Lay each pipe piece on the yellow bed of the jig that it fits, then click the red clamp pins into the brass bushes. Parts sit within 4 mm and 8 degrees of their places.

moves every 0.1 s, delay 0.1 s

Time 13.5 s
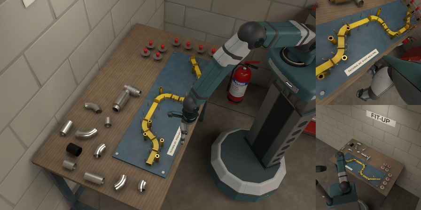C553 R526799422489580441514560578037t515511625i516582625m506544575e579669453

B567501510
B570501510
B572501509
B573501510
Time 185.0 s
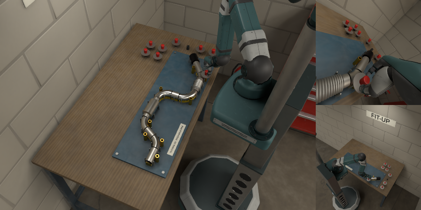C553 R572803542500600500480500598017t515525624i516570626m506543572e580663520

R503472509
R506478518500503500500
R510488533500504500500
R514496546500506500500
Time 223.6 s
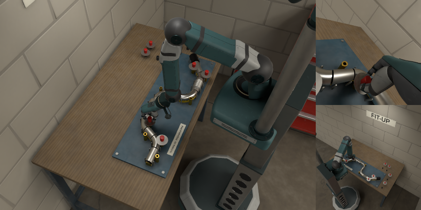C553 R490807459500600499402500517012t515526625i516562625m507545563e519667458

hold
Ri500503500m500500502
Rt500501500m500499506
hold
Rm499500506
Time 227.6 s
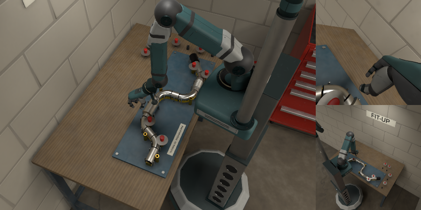C553 R474795470500600499401501517015t515526625i516567625m506544574e510654468

hold
hold
hold
R500500502t500498500i500502500
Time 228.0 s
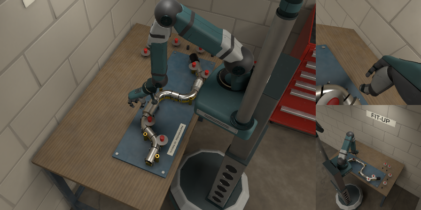C553 R474794470500600499402500517015t515526625i516567625m506544574e510654468

R501500506500502500500
R501500516500504500500
R501500527500507500500
R502500541500511500500
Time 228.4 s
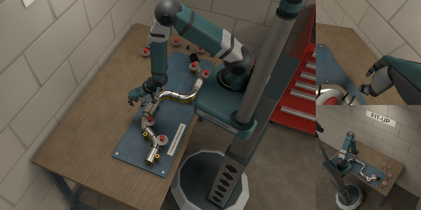C553 R474794474500600499402500521017t515524625i516569625m506544574e510654471

R504500553500514500500
R504500562500515500500
R504500567501515500500
R505500569501515500500
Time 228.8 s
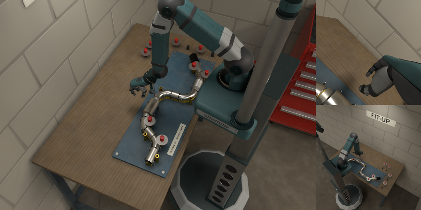C553 R475795495500600499408501540018t515524625i516569625m506544574e515655485

R505499569501515500500
R505499569500514500500
R505500569501513500500
R505500569501513500500
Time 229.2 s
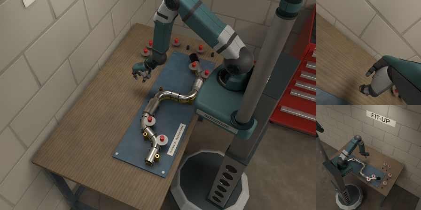C553 R477794523500600499418501558018t515524625i516569625m506544574e521657499

R506500569501512500500
R506500569501511500500
R505499568501510500500
R505500567501510500500
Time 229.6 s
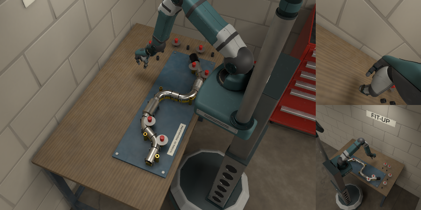C553 R478795551500600499429500571018t515524625i516569625m506544574e527662510

R505500567500509500500
R505500566501508500500
R505500563501507500500
R505503555501506501500
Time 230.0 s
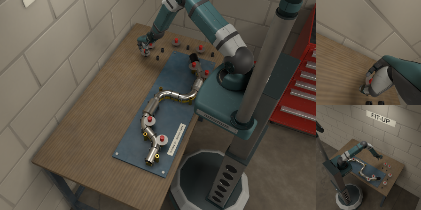C553 R480795578500600499438501579018t515524625i516569625m506544574e532671519

R504507546501505501500
R503513534501504500500
R502519524500503500500
R502522514
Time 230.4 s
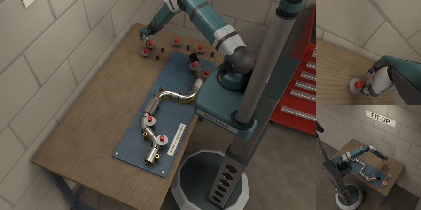C553 R481798595500600500444500583018t515524625i516569625m506544574e533682525

R501520507
R500513502
R500507501
R500503500
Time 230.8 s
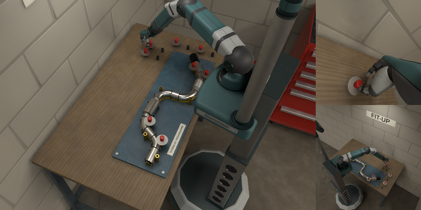C553 R481805598500600500445500583018t515524625i516569625m506544574e533688526

hold
hold
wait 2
R500502500
R500505500
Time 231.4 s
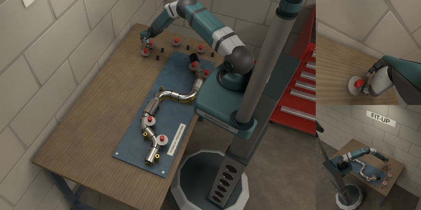C553 R481806598500600500445500583018t515524625i516569625m506544574e533689526

R500510500
R499515500
R500518499
R500517500
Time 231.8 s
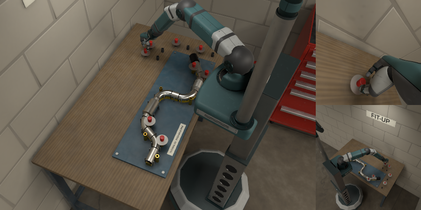C553 R481811598500600500445500583018t515524625i516569625m506544574e533692527

R500515500
R500512500
R500508500
R500504500
